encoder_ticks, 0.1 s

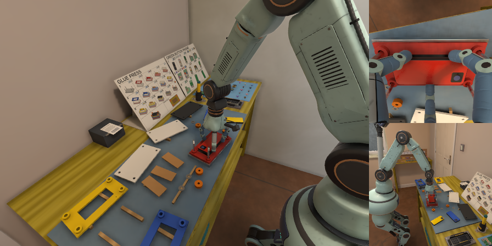R joints 23 22 121 7 30 -79, 357 -162 55, -1 0 -100, 63 77 0, 72, tips 0 -42 146, 36 20 146, -42 23 146. Torso joints 243. Base. Camera 160 396 575, 43 -70 -58, -87 -49 -5
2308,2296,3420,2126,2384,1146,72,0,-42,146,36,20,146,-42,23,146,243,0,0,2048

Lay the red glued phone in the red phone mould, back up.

2308,2300,3420,2128,2378,1145,57,0,-39,146,32,21,146,-33,18,145,243,0,0,2048
